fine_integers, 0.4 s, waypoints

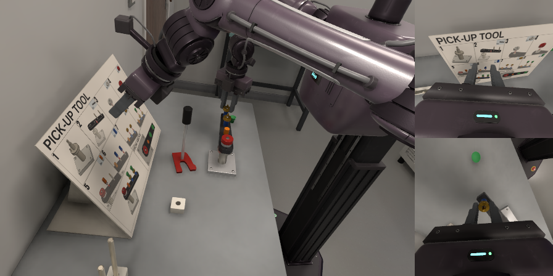R 345 -139 126, 0 0 -100, -76 65 0, 25. L 650 141 282, 57 -21 -79, -35 -94 0, 30. Base. Camera 569 608 584, -18 -77 -62, -98 11 14
34453,-13949,12560,-13182,28510,-38,2474,64958,14107,28194,28311,-5071,9598,2956,0,0,0

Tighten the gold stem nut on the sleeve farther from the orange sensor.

34446,-13899,12604,-4123,31152,-39,3974,64922,14131,28234,28305,-5072,9621,2956,-14,3,2
